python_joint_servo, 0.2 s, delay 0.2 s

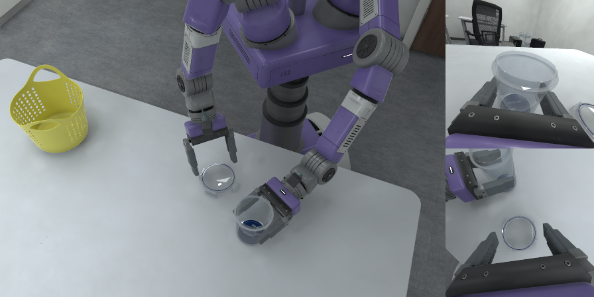R joints 18 39 -43 139 126 45 5, 301 -388 76, 52 0 -85, 0 -100 0, 94. L joints -21 103 14 56 113 36 9, 482 -367 50, 26 -94 -23, -96 -27 0, 80. Torso joints 243. Camera 879 -594 954, -56 22 -80, 37 93 0
right.servo_j([0.319, 0.685, -0.755, 2.423, 2.199, 0.792, 0.095])
right.gripper.move(0.094)
left.servo_j([-0.369, 1.806, 0.240, 0.974, 1.975, 0.629, 0.151])
left.gripper.move(0.080)
torso.move(0.243)

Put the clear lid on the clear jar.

right.servo_j([0.347, 0.753, -0.744, 2.431, 2.249, 0.859, 0.044])
left.servo_j([-0.368, 1.805, 0.240, 0.974, 1.974, 0.628, 0.153])
left.gripper.move(0.070)
